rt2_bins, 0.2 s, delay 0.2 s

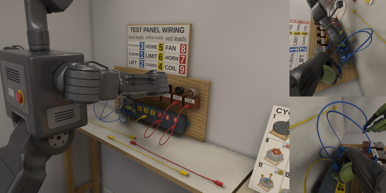R 574 157 69, 68 1 -73, -1 100 0, 17, tips 15 24 124, 15 69 125, 6 44 71, -10 41 64, -21 39 59. L 503 329 172, 65 27 -71, -37 93 1, 4, tips 15 -33 124, 16 -59 126, 7 -45 63, -11 -43 56, -22 -42 51. Base. Camera -296 -762 509, 70 66 -27, 69 -73 1

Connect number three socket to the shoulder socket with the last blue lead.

0 106 128 142 127 127 121 211 128 128 128 128 128 128 128 128 129 128 128 128 128 128 128 130 128 129 130 128 126 255 128 128 128 128 128 128 128 128 128 128 128 128 128 128 128 128 128 128
